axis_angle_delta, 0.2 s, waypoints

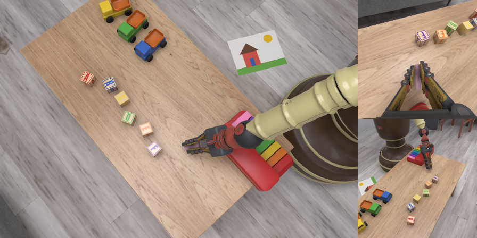R 350 648 48, 37 41 -83, 88 -45 17, 15. Camera 246 801 1129, 19 -17 -97, -66 -75 1

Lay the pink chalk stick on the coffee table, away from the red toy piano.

position: -0.3 0.3 2.0; rotation: -0.99 0.07 -0.10 0.2; gripper: 0.8
